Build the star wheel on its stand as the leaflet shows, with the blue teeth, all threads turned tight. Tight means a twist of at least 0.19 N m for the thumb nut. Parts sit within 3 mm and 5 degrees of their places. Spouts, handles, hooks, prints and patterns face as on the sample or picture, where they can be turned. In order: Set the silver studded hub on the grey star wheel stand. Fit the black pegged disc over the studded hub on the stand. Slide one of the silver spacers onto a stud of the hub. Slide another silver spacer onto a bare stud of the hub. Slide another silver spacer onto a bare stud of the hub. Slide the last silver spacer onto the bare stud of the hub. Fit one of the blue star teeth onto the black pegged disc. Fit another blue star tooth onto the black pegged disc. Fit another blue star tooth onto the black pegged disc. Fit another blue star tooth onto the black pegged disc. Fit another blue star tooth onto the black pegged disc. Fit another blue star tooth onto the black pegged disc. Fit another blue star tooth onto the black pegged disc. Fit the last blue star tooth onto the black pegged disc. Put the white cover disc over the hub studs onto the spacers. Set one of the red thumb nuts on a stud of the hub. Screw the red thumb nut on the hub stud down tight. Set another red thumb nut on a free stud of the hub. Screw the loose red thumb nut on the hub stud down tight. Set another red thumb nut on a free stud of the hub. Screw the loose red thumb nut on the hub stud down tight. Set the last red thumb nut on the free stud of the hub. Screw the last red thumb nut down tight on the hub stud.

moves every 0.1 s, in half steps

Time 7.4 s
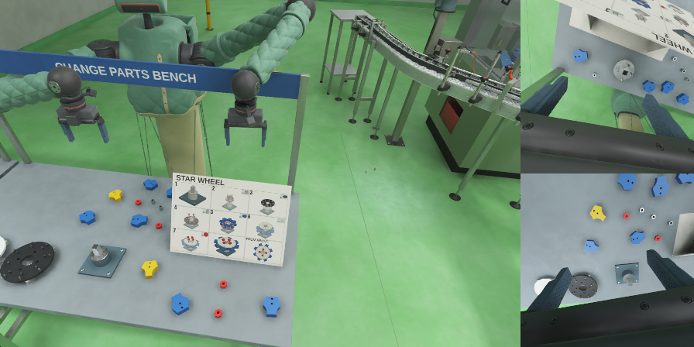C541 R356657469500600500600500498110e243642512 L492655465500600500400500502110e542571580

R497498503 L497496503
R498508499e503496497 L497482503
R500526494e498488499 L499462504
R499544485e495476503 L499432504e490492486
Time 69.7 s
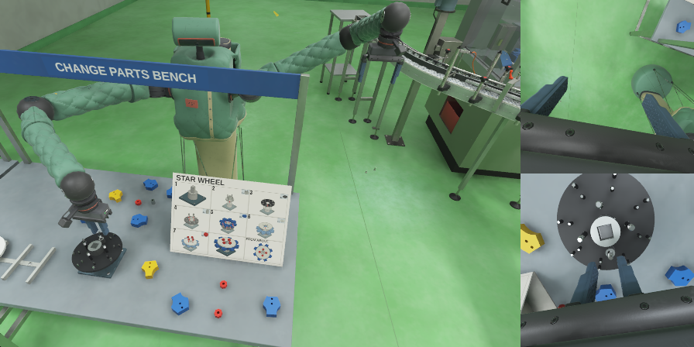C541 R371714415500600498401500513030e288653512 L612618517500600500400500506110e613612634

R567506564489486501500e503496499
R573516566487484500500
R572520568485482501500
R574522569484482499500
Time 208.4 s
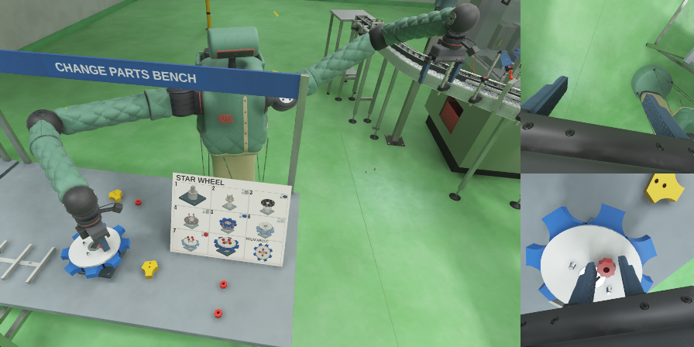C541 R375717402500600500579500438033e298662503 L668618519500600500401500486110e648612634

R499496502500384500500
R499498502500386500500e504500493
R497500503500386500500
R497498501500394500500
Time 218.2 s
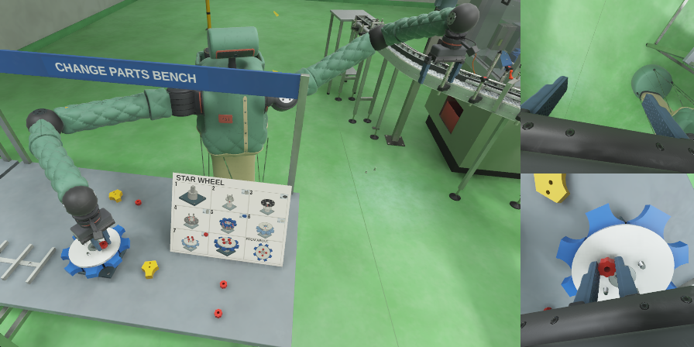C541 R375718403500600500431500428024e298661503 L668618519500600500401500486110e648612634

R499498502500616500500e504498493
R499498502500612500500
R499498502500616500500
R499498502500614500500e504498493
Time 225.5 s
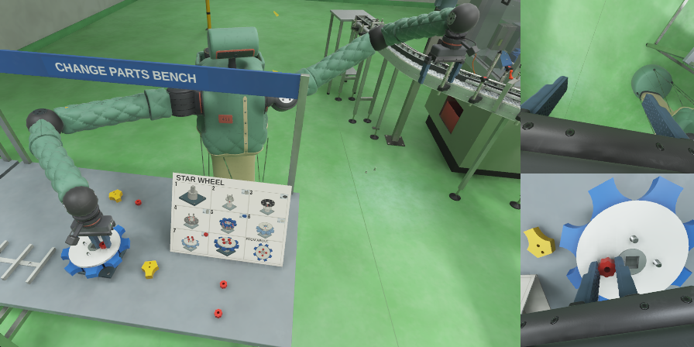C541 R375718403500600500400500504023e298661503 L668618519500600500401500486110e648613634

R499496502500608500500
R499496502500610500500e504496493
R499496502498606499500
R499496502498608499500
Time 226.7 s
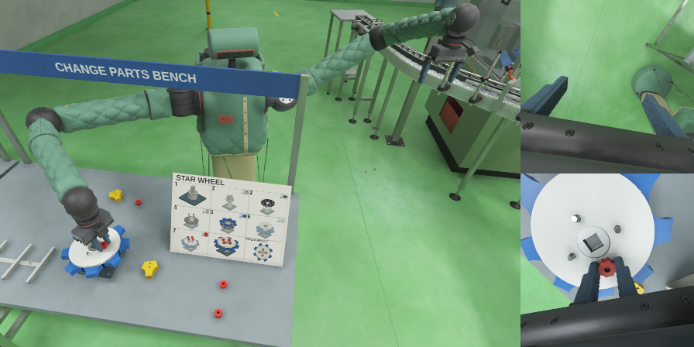C541 R375718402501600500544499590023e298660503 L668618519500600500401500486110e648613634

R499496502
R499496502497498501510
R499498502497494501500
R499498502500482500500
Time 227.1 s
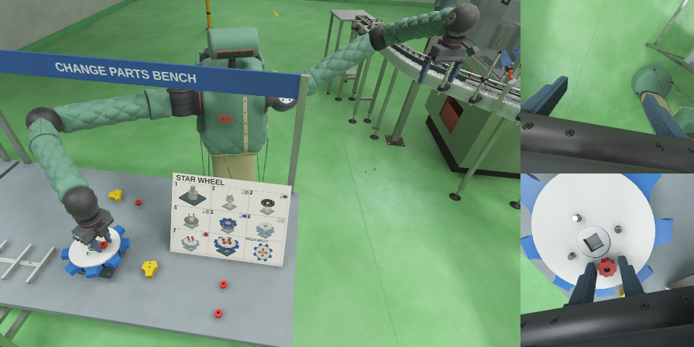C541 R375718403500600500541500591033e298660503 L668618519500600500401500487110e648613634

R499498502500448500500
R497498501500414500500
R497500501500396500500
R497500501500390500500e504496493
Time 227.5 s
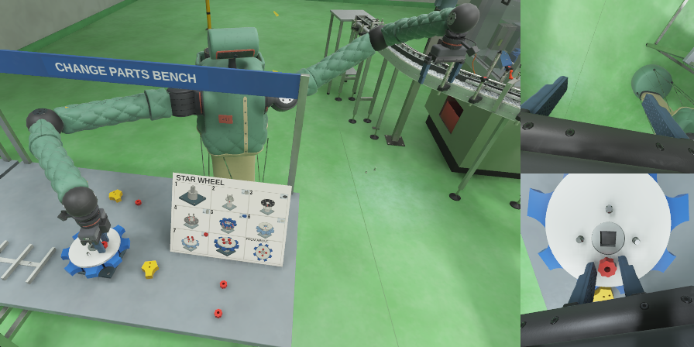C541 R375718402500600500480500598033e298661503 L668618519500600500401500486110e648613634

R499498502498392499500
R499496502498390499500
R499498504500392500500
R497498501500390500500e504498493
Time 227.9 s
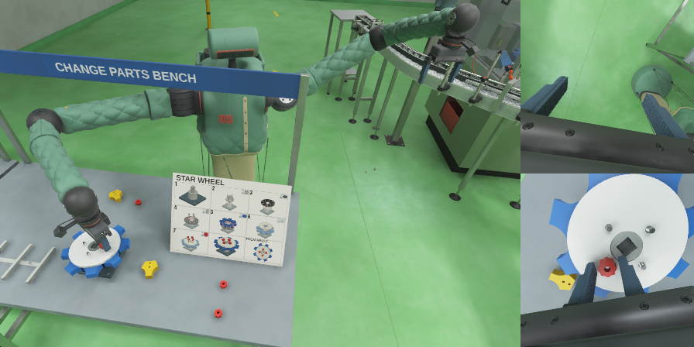C541 R375718403500600500421500562033e298661503 L668618520500600500401500486110e648613634

R497498501500392500500
R499498502498394499500
R499498502498392499500
R497498501500390500500e504498493
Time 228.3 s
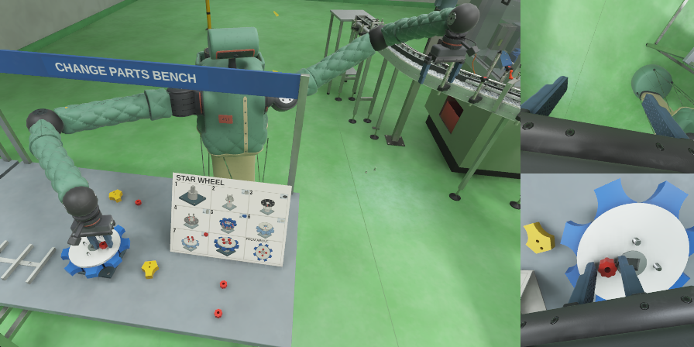C541 R375718402500600500403500478033e298662503 L668618519500600500401500486110e648613634

R497498501500390500500
R499496502500390500500
R499498502500390500500
R499498502500392500500e505502491
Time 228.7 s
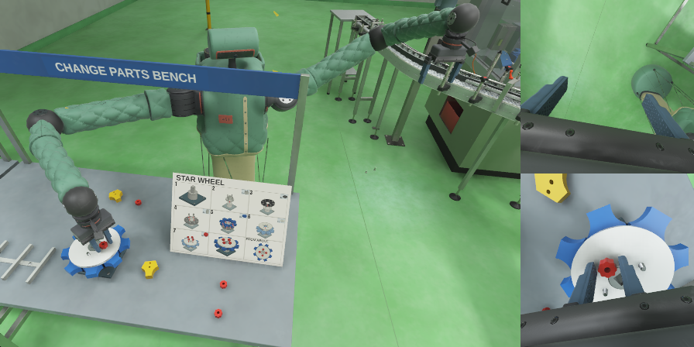C541 R375718402500600500448500415033e298662503 L668618519500600500401500486110e648613634

R497498501500392500500
R497498501500390500500e504498493
R497498503500390500500
R499496502500392500500
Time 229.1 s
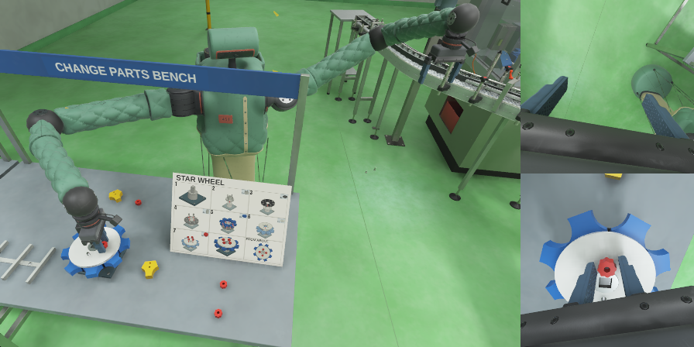C541 R375718402500600500525500403033e298662503 L668618519500600500401500487110e648613634

R499498502500392500500e504498493
R499498502500390500500
R499496502500392500500
R499500502500400500500
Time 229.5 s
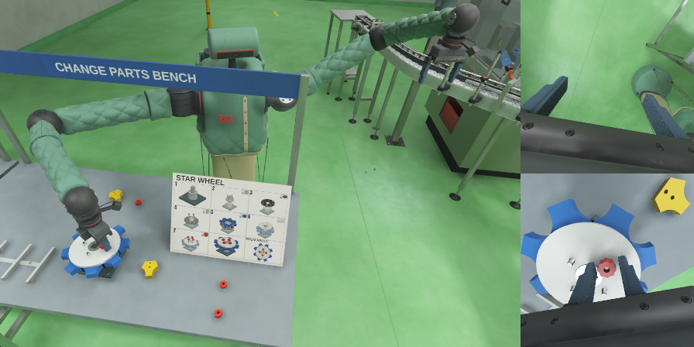C541 R375718402500600500587500450033e298662503 L668618519500600500401500486110e648613634

R497498501500436500500
hold
R497498503500496500500
hold
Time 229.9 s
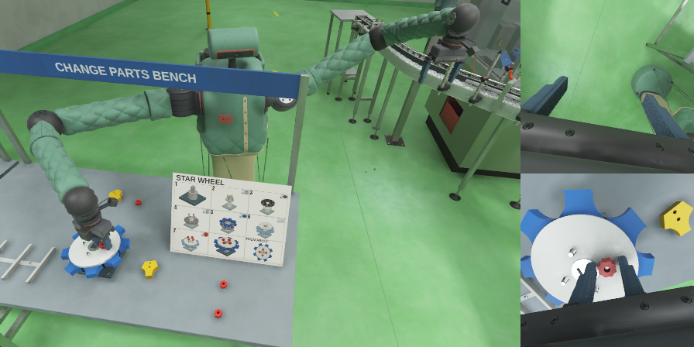C541 R375718402500600500595500467033e298663503 L668618519500600500401500486110e648613634

hold
R499498502500500500467
hold
hold
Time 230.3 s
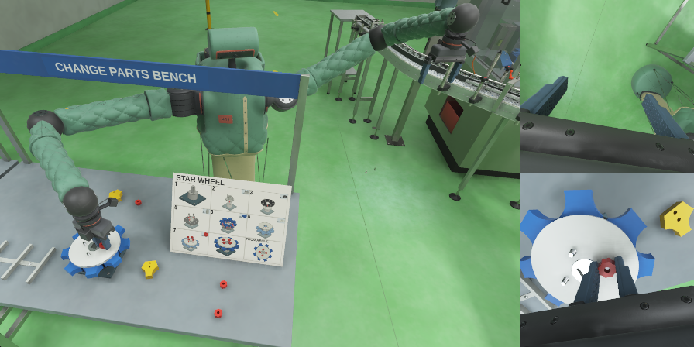C541 R375718403500600500595500468023e298663503 L668618519500600500401500486110e648613634

hold
R499498502500508500500e504494493
R499498502500544500500e504494493
R499498502500584500500
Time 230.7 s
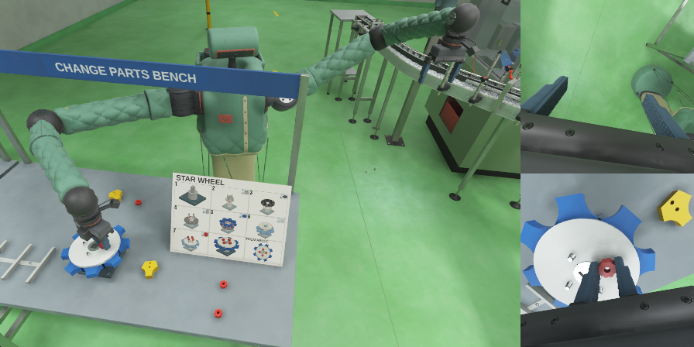C541 R375718403500600500585500448023e298662503 L668618519500600500401500486110e648612634

R497498501500604500500
R497498501498608499500e504494495
R497498501498606499500
R497498501500610500500
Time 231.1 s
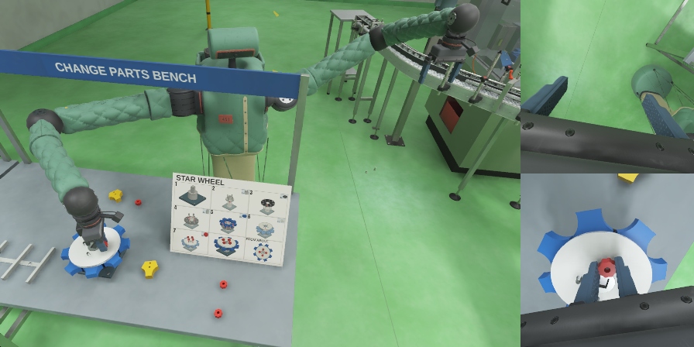C541 R375718402500600500523500403023e298662503 L668618519500600500401500486110e648613634

R499498502500608500500
R499498502498608499500e504494495
R499498502500608500500
R497498501500608500500
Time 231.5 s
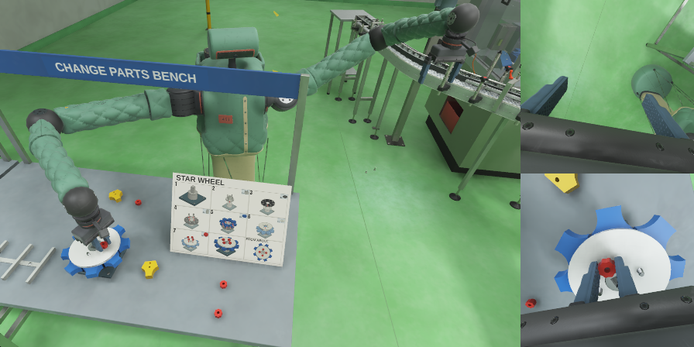C541 R375718402500600500446500416023e298661503 L668618519500600500401500486110e648613634

R497498501498606499500
R497498501500606500500e504498493
R499496502500606500500
R499496502498610499500
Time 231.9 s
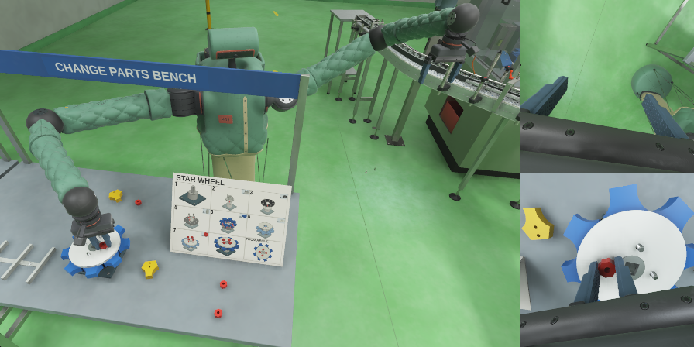C541 R375718402500600500402500478023e298661503 L668618519500600500401500486110e648613634

R499496502500608500500e504496493
R499496502500608500500
R499496502500610500500
R499496502500606500500
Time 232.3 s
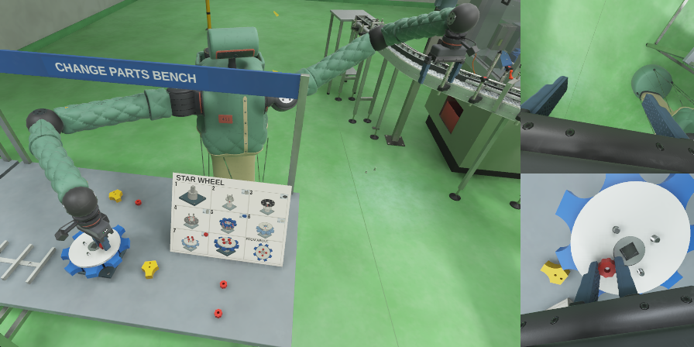C541 R375718402500600500416500554023e298661503 L668618519500600500401500487110e648613634

R499496502500586500500e504496493
R499496502500568500500
R499496502500560500500
R501496503500554500500
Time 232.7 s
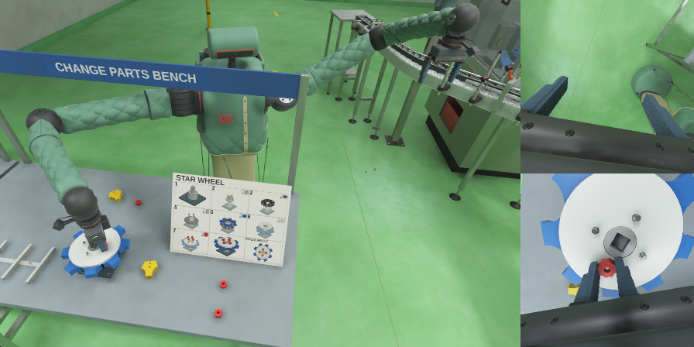C541 R375718402500600500453500588023e298661503 L668618519500600500401500486110e648613634

R501496504500536500500
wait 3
R499496502500500500500
hold
hold
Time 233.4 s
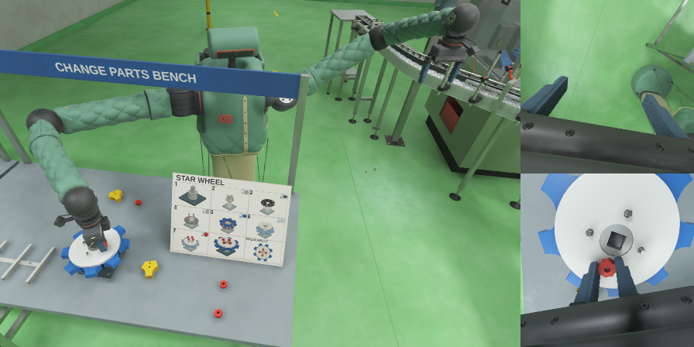C541 R375718402500600500462500592023e298661503 L668618519500600500401500486110e648613634

hold
R499496502500500500515
hold
hold
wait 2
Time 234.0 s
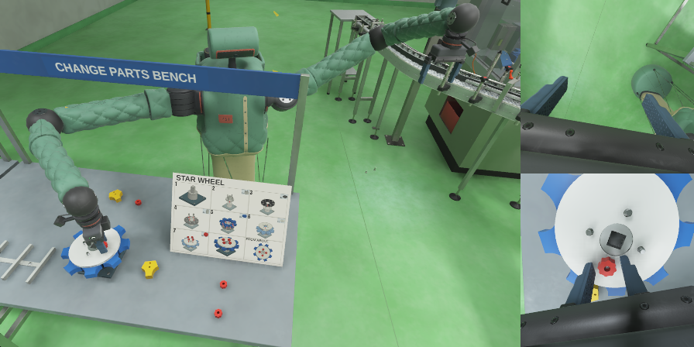C541 R375718402500600500462500592038e298661503 L668618520500600500401500486110e648613634

hold
R499492502
R499474504
R499462516500494500500
R498472550500478500500
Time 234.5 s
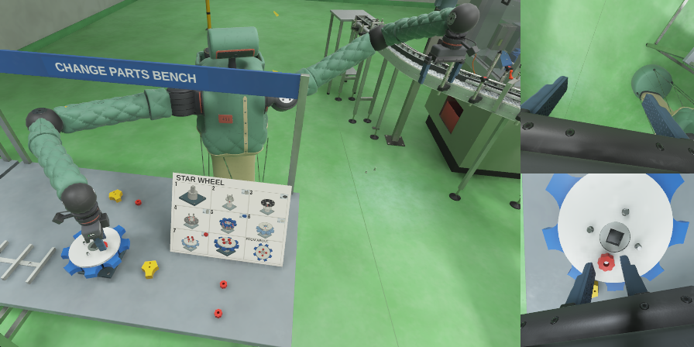C541 R375714403500600500460500592038e298660504 L668618519500600500401500487110e648613634

R498490582500462500500
R497508600500450500500
R498518602501442498500
R499526605501434498500
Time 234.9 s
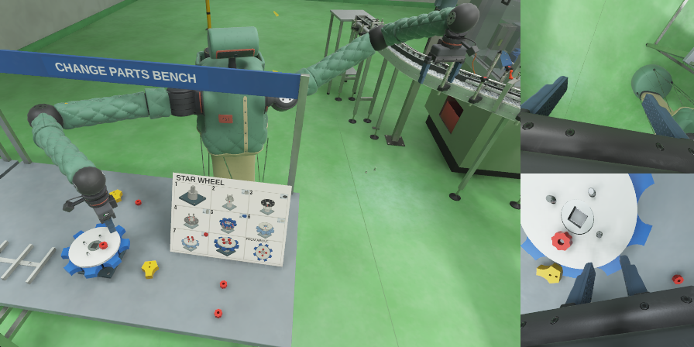C541 R375715422500600499432500573038e291664516 L668618520500600500401500486110e648613634

R499528605500430500500
R500528603502428501500
R500526603502428501500
R500526603501428498500
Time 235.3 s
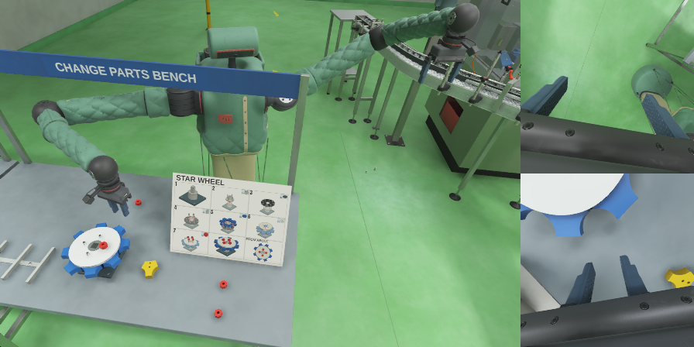C541 R376721444500600500404500529038e285668532 L668618519500600500401500486110e648612634

R499526605501430498500
R498528602500436500500
R500534597502444501500
R500540584502454501500
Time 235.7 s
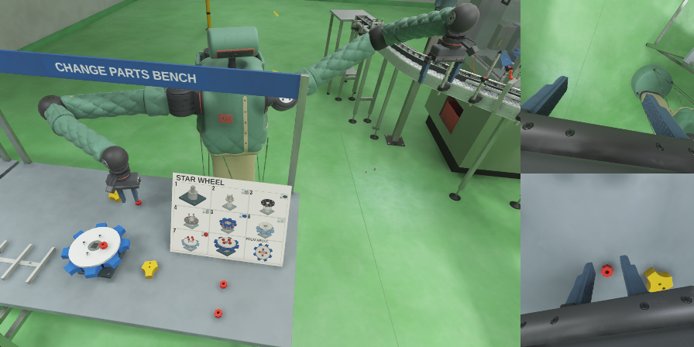C541 R376728466500600499402500482038e280671548 L668618520500600500401500486110e648612634

R498540563500466500500
R498532531501482498500
R499520510
R499510502
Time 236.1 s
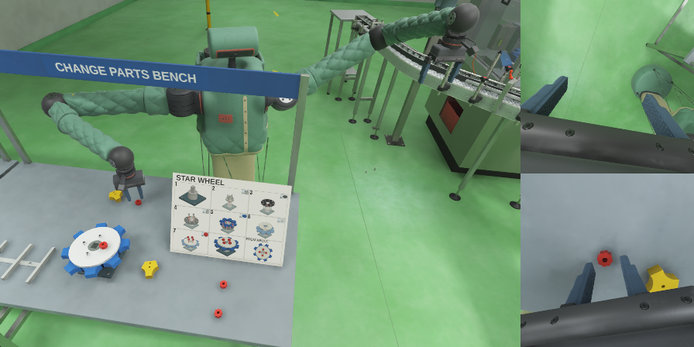C541 R376735474500600500406500466038e279671555 L668618520500600500401500486110e648612633

hold
hold
hold
R503508503
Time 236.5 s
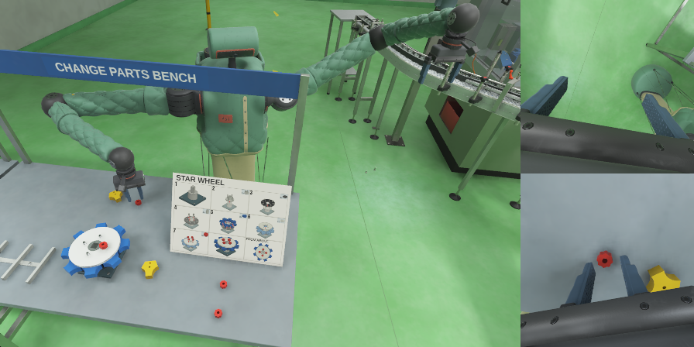C541 R376735474500600500406500466038e279671555 L668618519500600500401500487110e648612633

R506520502500498500500
R506530502
R502532501
R499520502
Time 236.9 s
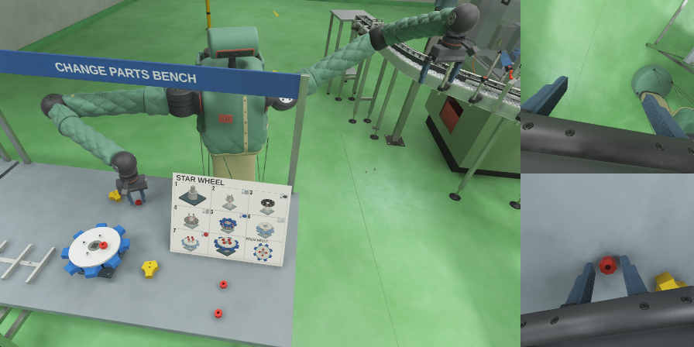C541 R377741474500600500406500465038e280672553 L668618519500600500401500487110e648612633

R497506503
hold
hold
R499498502500500500462
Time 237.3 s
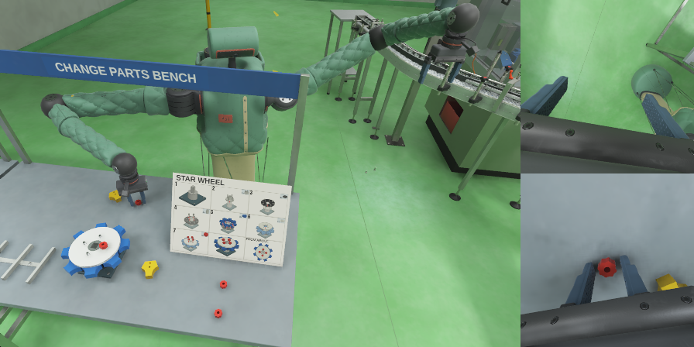C541 R377742474500600500406500465038e280672553 L668618520500600500401500487110e648612634

hold
hold
hold
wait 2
R500496500
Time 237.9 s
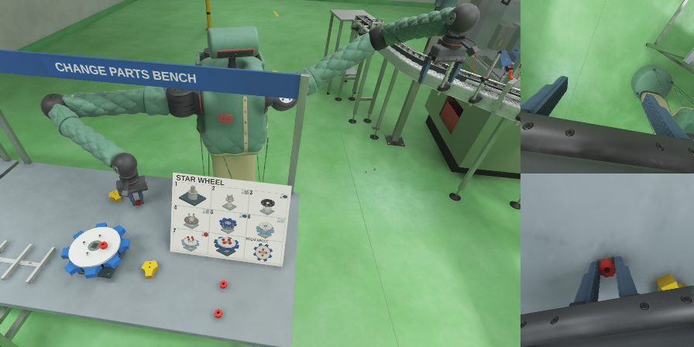C541 R377742474500600500406500465023e280672553 L668618519500600500401500486110e648612633

R500484500
R496470499500496500500
R489450488500472500500
R480436472500446500500
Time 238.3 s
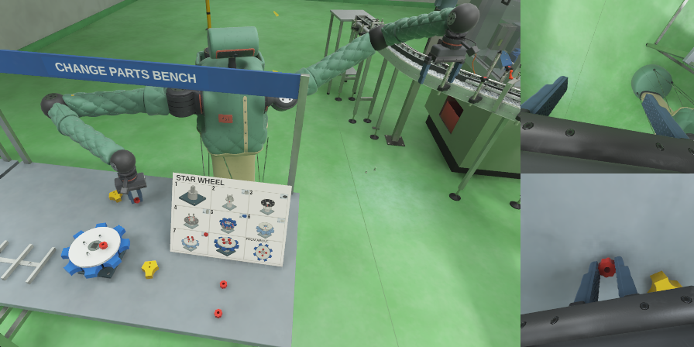C541 R376738474500600500407500462023e280671553 L668618519500600500401500487110e648612633

R472438457500430500500
R467454447500426500500
R464468444500426500500
R464474444500424500500
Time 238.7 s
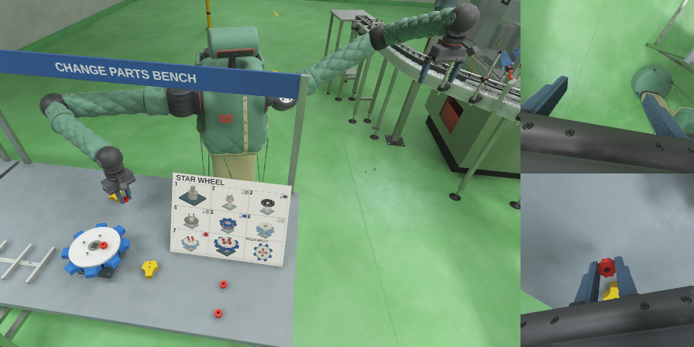C541 R370726462500600500442500418023e280670551 L668618519500600500401500486110e648612633

R464476448498422499500
R470478450498424499500
R473480449497424501500
R475480448499424502500
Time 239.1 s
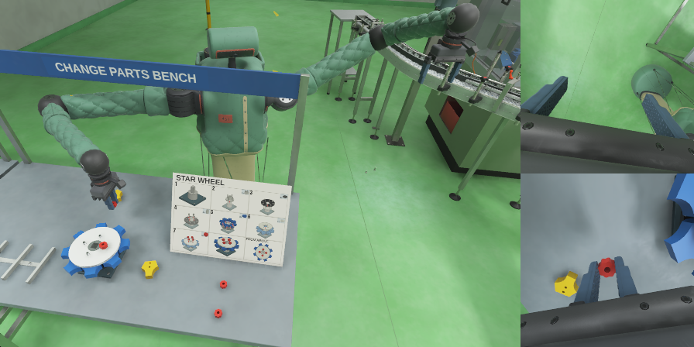C541 R363722451500600500495500400023e281670546 L668618520500600500401500486110e648612634

R478480446500424500500
R480480445500422500500
R484480446500424500500
R486480447500424500500e512492458
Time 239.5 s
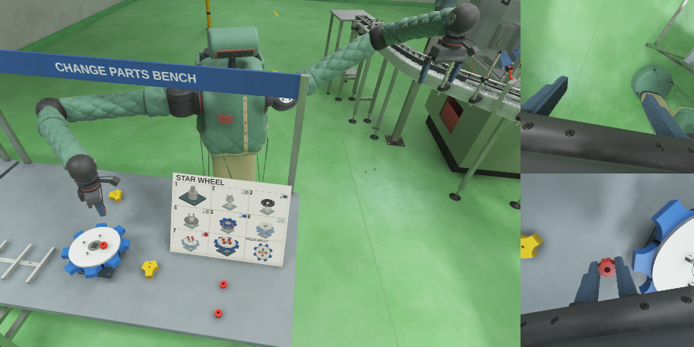C541 R359718439500600500549500413023e282670539 L668618519500600500401500487110e648612634

R488480446498424499500e513488454 Le502494494
R492480442498424499500
R495480439499424502500
R497478434499422502500
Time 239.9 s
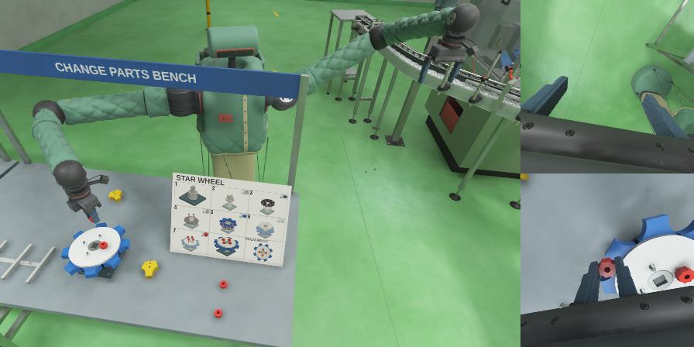C541 R357714426500600500588500452023e285668529 L668618520500600500401500486110e648612634

R498478430498422499500
R498480430498426499500e526488441
R498490428500430500500e526488439
R498500434499440502500e528492440
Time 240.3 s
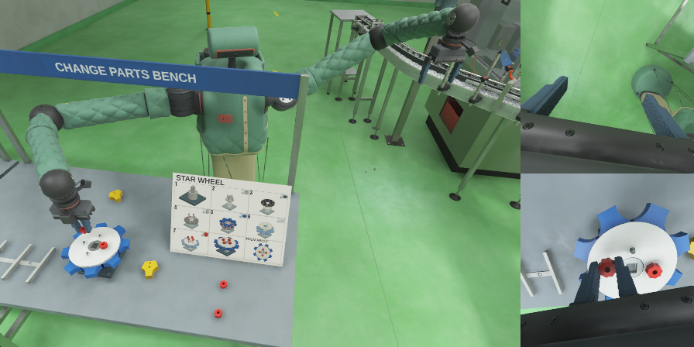C541 R357711411500600500600500505023e290666518 L668618519500600500401500487110e648612634

R500514460497464501500
R500518487498488499500
R497512501
R499502504
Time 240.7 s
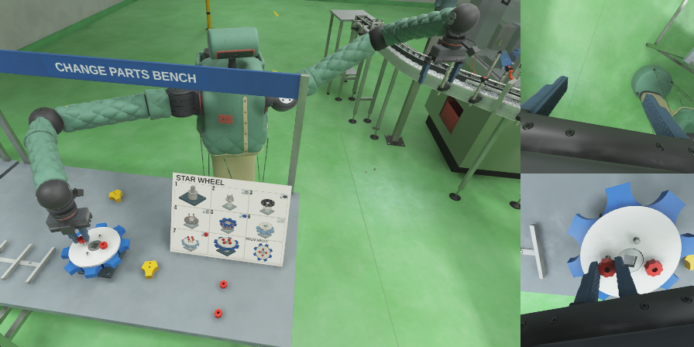C541 R357714405500600500598500521023e292666514 L668618519500600500401500487110e648613634

hold
hold
hold
hold
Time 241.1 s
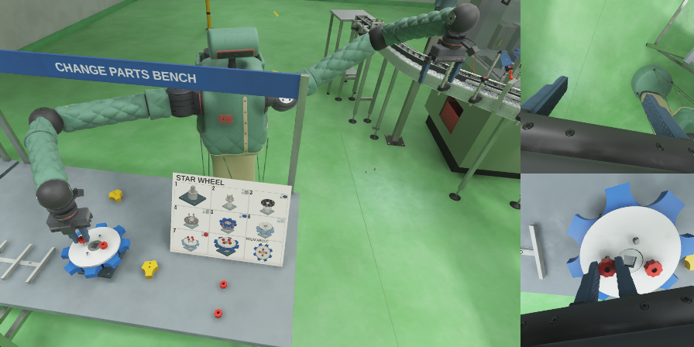C541 R357714405500600500598500521023e292666513 L668618519500600500401500486110e648613634

R499498504
R499500504
R499504504
R499508502
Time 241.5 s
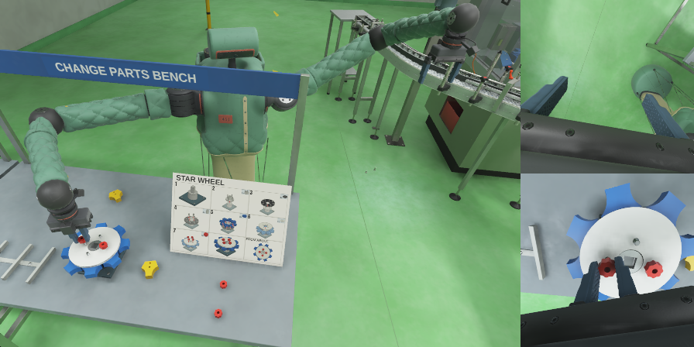C541 R357715406500600500598500521023e292666514 L668618520500600500401500486110e648613634

R499508502
R499508502
R499506502
hold
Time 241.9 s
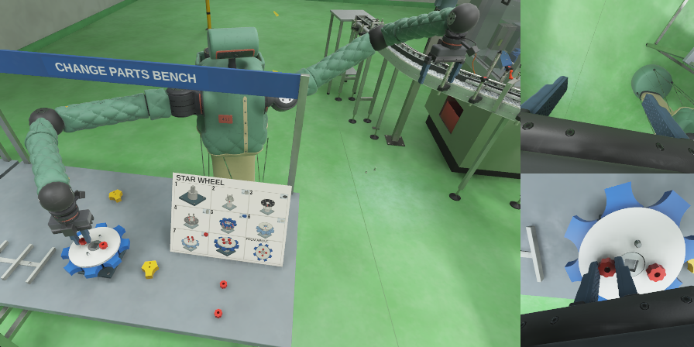C541 R357717406500600500598500521023e292667514 L668618519500600500401500486110e648613634

hold
hold
R499502502500506500500
R499504502500518500500
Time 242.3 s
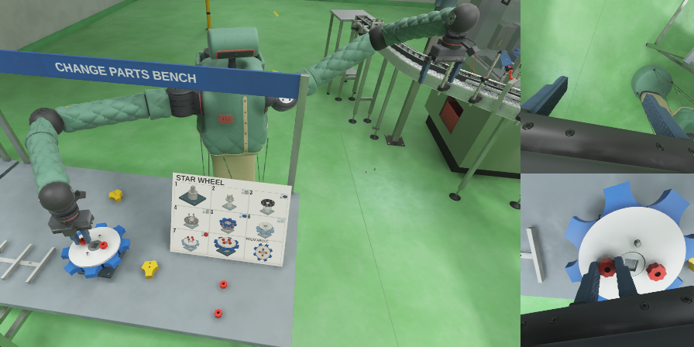C541 R357717406500600500598500518023e292667514 L668618519500600500401500487110e648613634

R499504502500554500500
R499504502500592500500
R499504502500612500500
R499504502500614500500e504496493
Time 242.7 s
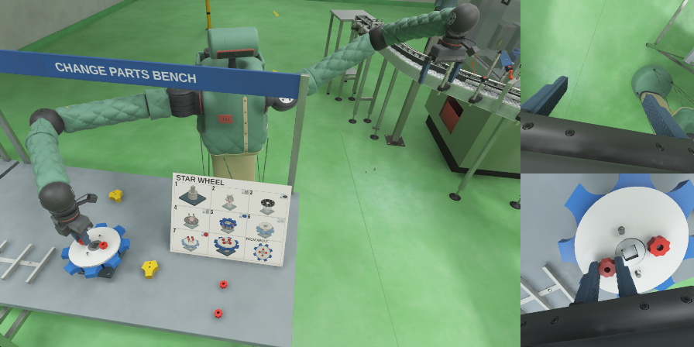C541 R357717406500600500589500455023e292667514 L668618519500600500401500486110e648612634

R497504501500616500500
R497504501500616500500
R497504501500616500500
R497504501500614500500e501500496
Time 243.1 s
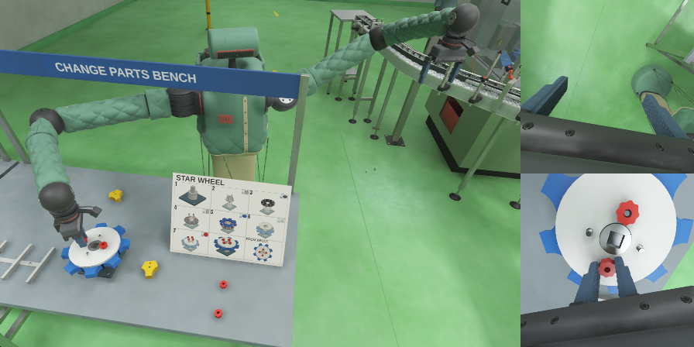C541 R357717406500600500526500403023e292667513 L668618519500600500401500486110e648613634

R497504503500616500500
R497504503500616500500
R497504503500614500500e504498495
R497504503500614500500
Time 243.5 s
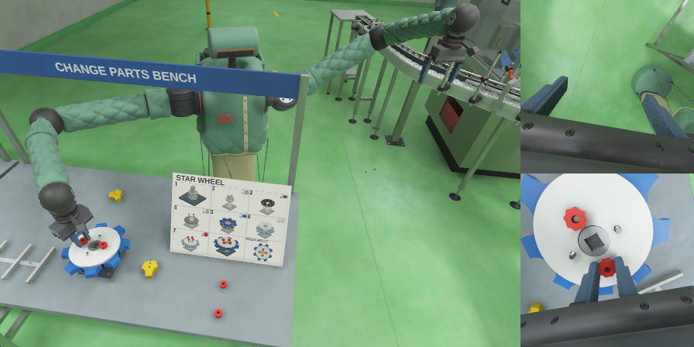C541 R357717405500600500446500416023e292667514 L668618519500600500401500486110e648612634

R497504503500616500500
R499504504500614500500
R499504504500616500500
R499504504500618500500e504496493
